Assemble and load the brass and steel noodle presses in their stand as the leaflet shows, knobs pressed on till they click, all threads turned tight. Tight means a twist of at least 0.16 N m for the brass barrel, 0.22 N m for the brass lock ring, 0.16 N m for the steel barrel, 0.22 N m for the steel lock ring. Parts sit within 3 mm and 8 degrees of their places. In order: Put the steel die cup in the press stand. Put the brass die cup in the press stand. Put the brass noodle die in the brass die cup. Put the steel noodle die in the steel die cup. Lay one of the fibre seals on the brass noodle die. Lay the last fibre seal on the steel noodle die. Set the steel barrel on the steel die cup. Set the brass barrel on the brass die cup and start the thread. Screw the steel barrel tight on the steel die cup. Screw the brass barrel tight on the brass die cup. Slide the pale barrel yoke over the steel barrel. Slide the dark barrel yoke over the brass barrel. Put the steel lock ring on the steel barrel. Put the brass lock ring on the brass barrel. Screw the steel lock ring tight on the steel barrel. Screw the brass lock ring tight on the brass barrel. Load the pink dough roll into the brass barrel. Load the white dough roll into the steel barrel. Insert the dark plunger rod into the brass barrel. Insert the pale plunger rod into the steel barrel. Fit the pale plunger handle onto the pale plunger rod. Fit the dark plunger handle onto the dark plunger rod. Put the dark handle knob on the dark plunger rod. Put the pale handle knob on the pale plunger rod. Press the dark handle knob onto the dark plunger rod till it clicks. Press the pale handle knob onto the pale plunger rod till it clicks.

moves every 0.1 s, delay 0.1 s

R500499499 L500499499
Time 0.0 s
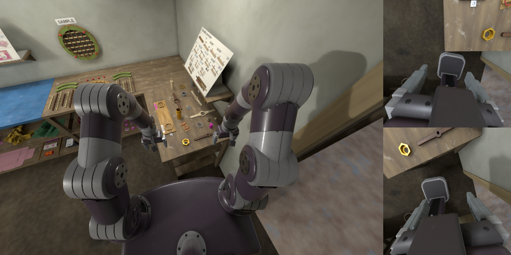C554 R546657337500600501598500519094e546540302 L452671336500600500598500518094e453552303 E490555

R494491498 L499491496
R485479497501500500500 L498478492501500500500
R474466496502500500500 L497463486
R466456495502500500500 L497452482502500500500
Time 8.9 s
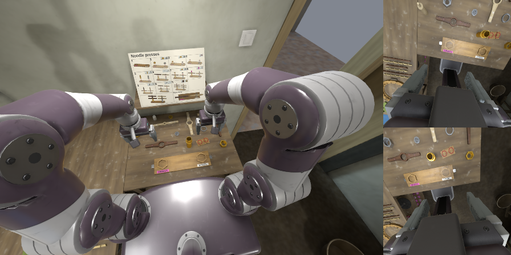C554 R523627334499600504598500518094e542531276 L450627320499600505598500518094e453530258 E490555

hold
hold
hold
hold
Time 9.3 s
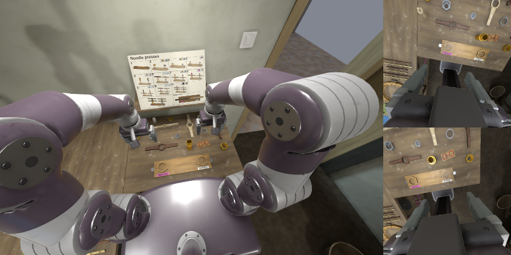C554 R523626334499600505598500518094e542531277 L450626320499600506598500518094e452530259 E490555

hold
hold
hold
hold
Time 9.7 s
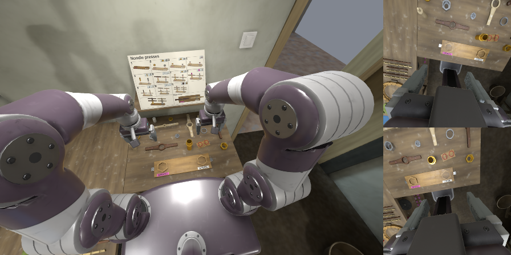C554 R523626334499600505598500518094e542531277 L449627320499600505598500518094e452530260 E490555

hold
hold
E504501
E519505
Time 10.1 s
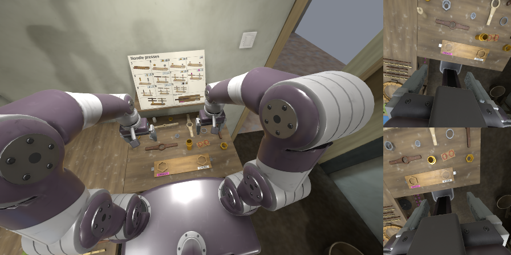C554 R523626334499600505598500518094e542531278 L449626321499600505598500518094e452530261 E490555

E537509
E543510
E532507
hold
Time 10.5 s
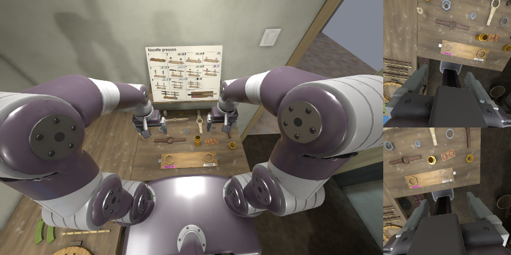C556 R537626331500600505600500505094e548530273 L462626328500600505600500505094e457530268 E498556

hold
hold
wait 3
R500500499 L500500499
R500503499e500504500 L500503499e500504500
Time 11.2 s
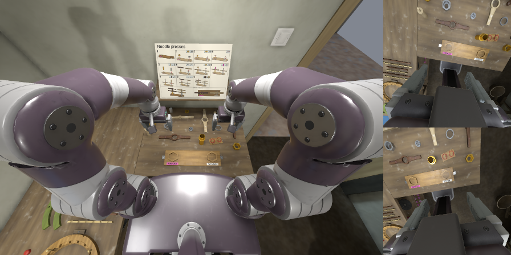C556 R541625330500600505600500501094e550530271 L466626329500600505600500501094e458530270 E500557

R500508499e500509500 L500508499e500509500
R500514499e500515500 L500514500e500515500
R500520500e500519501 L500520500e500519501
R500524500e500522503 L500524500e500521502
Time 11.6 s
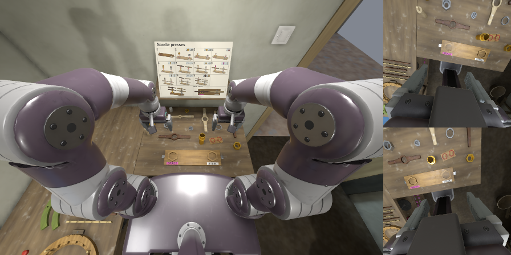C556 R541626330500600505600500501094e550530272 L466626330500600505600500501094e458530270 E500557

R500525499e500522503 L500525499e500522502
R500522499e500521501 L500522499e500521501
R500520499e500521500 L500520499e500521500
R500520499e500521500 L500520499e500521500
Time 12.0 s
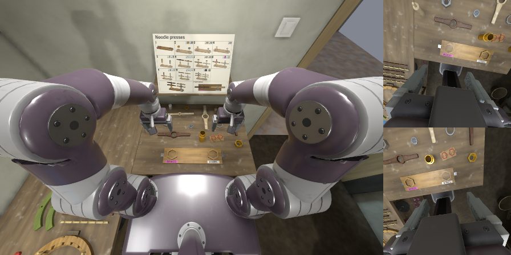C556 R541627330500600505600500501094e549530272 L466627329500600505600500501094e458530271 E500557

R500521499e500521500 L500521499e500521500
R500519500e500521500 L500519499e500521499
R500519500e500521499 L500519499e500521499
R500520499e500521500 L500520499e500521500
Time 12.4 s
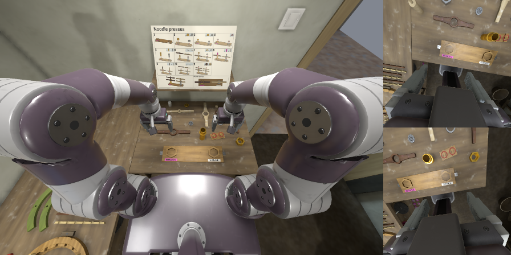C556 R541627330500600505600500501094e549530272 L466627329500600505600500501094e458530271 E500557

R500520499e500521500 L500521499e500521501
R500520499e500521500 L500520500e500521500
R500520500e500521500 L500520500e500521500
R500520499e500521500 L500520499e500521500
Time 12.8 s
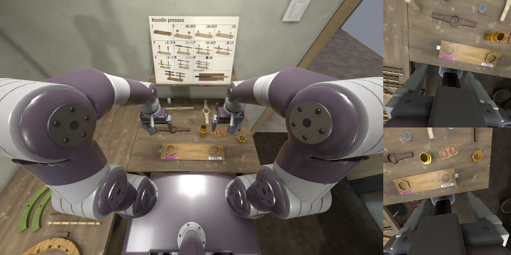C556 R541627330500600505600500501094e549530272 L466627330500600505600500501094e458530271 E500557

R500519499e500521500 L500519499e500520499
R500520499e500520500 L500519499e500520500
R500518499e500520499 L500518499e500520499
R500513500e501519496 L500513500e499520496
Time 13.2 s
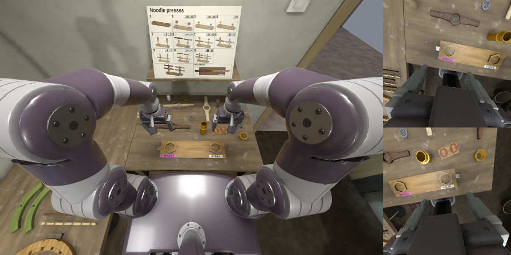C556 R541627330500600505600500501094e549530272 L466627329500600505600500501094e458530271 E500557

R500506500e500512497 L500507500e500512497
hold
R500500499 L500500499
hold
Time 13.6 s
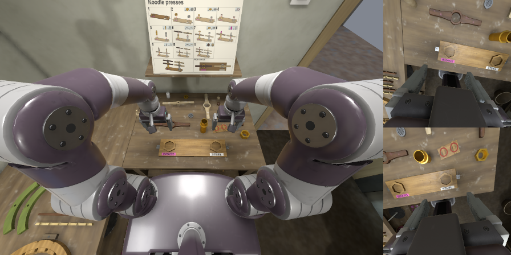C556 R541625330500600505600500501094e550530271 L466625330500600506600500501094e458530270 E500557

hold
hold
R505494502500499500500 L499493504
R511490505500498500500 L497489511501499500500
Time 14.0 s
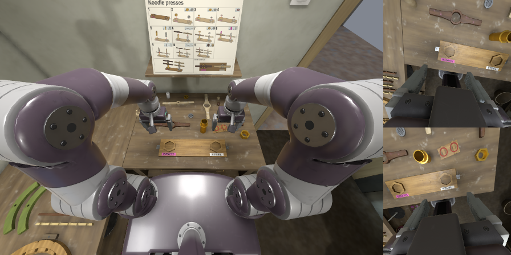C556 R541625330500600505600500501094e550530271 L466625330500600505600500501094e458530270 E500557

R525501512499496500500 L495498526503499500500
R539516519499493500474 L492512541504498500474
R547529524499491500500 L490523553505498501500
R550536525499490499500 L488530557506497501500
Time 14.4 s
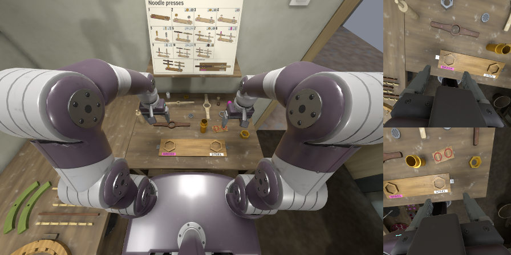C556 R551626336499600504600501507076e552531277 L464625340500600509600499503079e459531278 E500557

R551540524499489499500 L488533557507497500500
R549543522499488499500 L488534556508497500500
R546545521500488499500 L488534554509497501500
R542548519500489498500 L488536553509497501500
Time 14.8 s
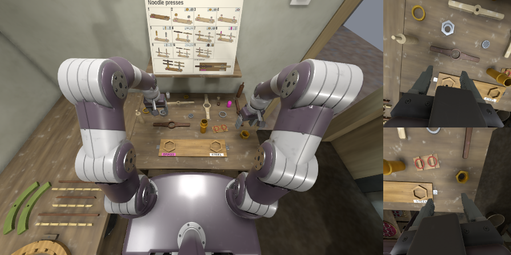C556 R574645347498600501597502525068e561539296 L458641367499598517600500507068e458540299 E500557

R534549515500491498500 L489539551508497501500
R524547510500492498500 L490542548507497501500
R512537505 L491541540507497501500
R504526501501498499500 L493539531506498501500
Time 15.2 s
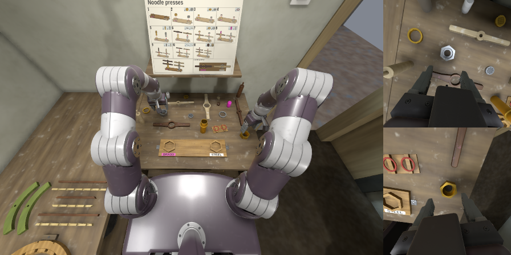C557 R587665353499600499593501538068e571553311 L453658388497597526599500512068e456555318 E500557

R500512499 L496530519505499500500
L498521509
L499511503
hold
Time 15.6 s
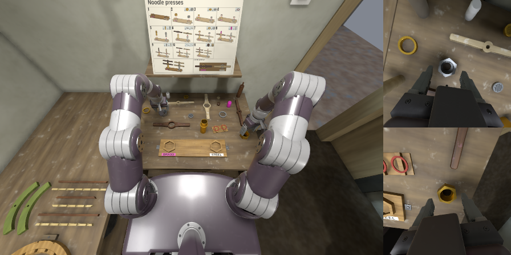C557 R588670353500600500592500538068e573558315 L452670395496595530599500513068e456567326 E500557

R500500499
hold
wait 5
R499498499 L499499499
hold
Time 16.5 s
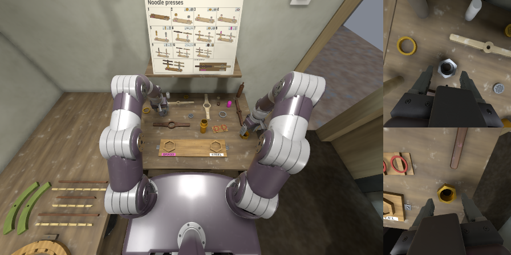C557 R588670353500600500592500538068e573558315 L452670396496595531599500513068e455568327 E500557

hold
hold
R499511499500499500500 L500510503500501500500
R499521499500498500500 L500520507500502500500
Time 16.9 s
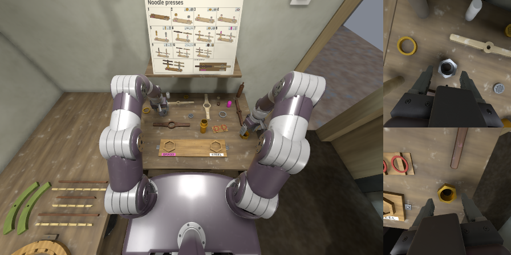C556 R588670354500600500592500538068e573558315 L451670396496595531599500513068e455568327 E500557

R500521500 L500521507
R500514500 L499514505
L499506501
R499500498
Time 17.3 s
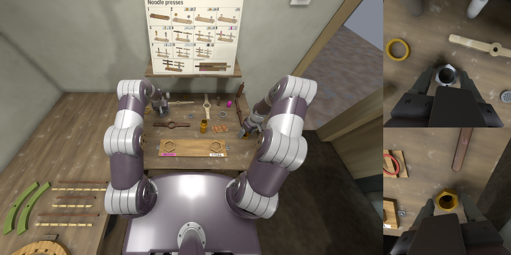C557 R587678353500600499592500540068e574563318 L451678398497595530599500511068e455575330 E500557

hold
R500500499500500500473 L500499499500500500473
hold
hold
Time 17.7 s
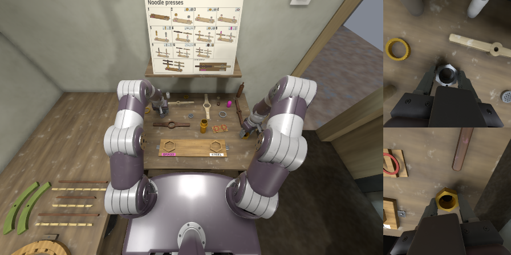C557 R587679353500600500592500540051e574563319 L451678399497595531599500511051e455575331 E500557

hold
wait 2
L501486499
L505472496
R500499499 L518460486500501500500
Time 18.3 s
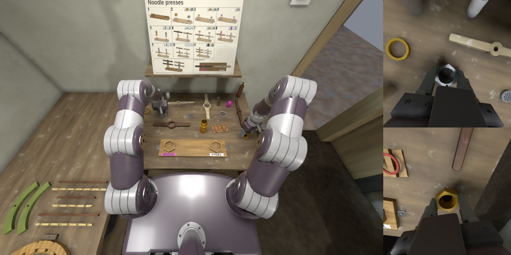C557 R588678353500600500592500540051e575563318 L452677398497595531599500511051e455574330 E500557

L532457475
L542461466500502500500
L548469462
L552475459499502500500
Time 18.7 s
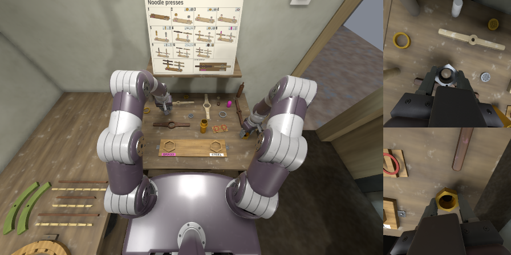C557 R587679353500600500592500540051e574563319 L463661390497595531600500510051e462559320 E500557

L552480459499502500500
L553481459
L554481458499502499500
L553482458499503499500
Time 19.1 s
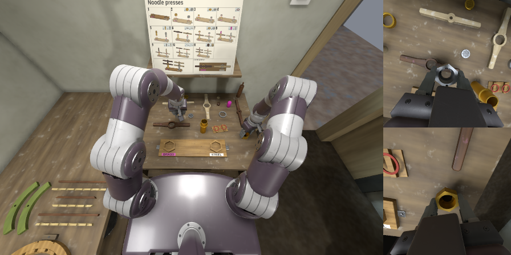C556 R587679353500600500592500540051e574563319 L486651373497595532600501508051e473549307 E500557

L553482458
L552483458499502500500
L553484457499502500500
L553491457499502499500
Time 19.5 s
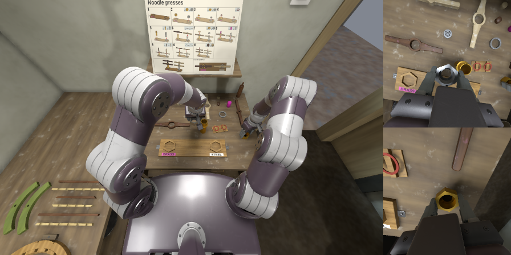C556 R587679354500600500592500540051e574563319 L509644356498595531600501505051e481544295 E500557

L552502458499502499500
L547520462500502499500
L540537468500502499500
L526547478
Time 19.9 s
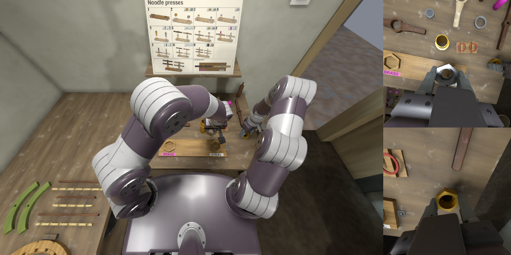C556 R587679354500600500592500540051e574563319 L531645340498595531600501503051e491545288 E500557

L514548487499502499500
L505539493
L501527497
L499512498
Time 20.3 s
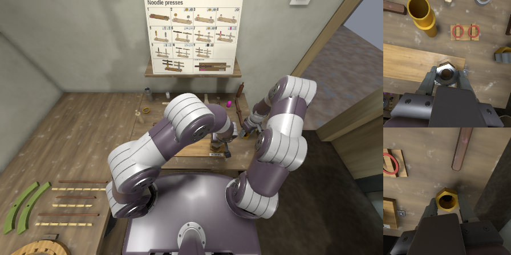C556 R587679354500600500592500540051e574563319 L539665334499595531600501500051e502557291 E500557

L499503499
hold
L499499499
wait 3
L499504500500499500500
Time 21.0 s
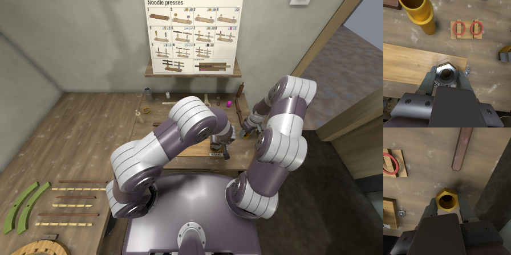C556 R587679354500600500592500540051e574563319 L539668334500595531600500500051e504559291 E500557

L500509500
L500510500501499500500
L500508500
L499507499
